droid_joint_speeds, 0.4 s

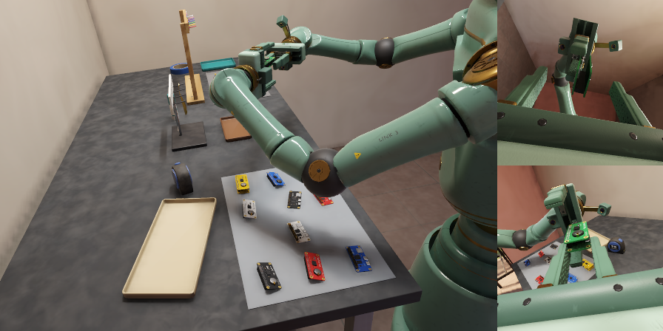R joints 75 24 -50 76 -66 62 -83, 617 8 240, 5 100 -3, 100 -5 -2, 30. L joints 67 21 -31 76 143 -84 53, 601 39 251, -3 -100 -4, -1 -4 100, 88. Torso joints 228. Camera 196 895 537, 43 -73 -53, -89 -45 -9

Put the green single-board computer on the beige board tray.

[0.19, 0.31, -0.37, 0.58, -0.49, -0.60, 1.16, 0.82, 0.38, 0.07, -0.28, -0.21, 0.05, -0.50, 0.18, 0.20, 0.000]
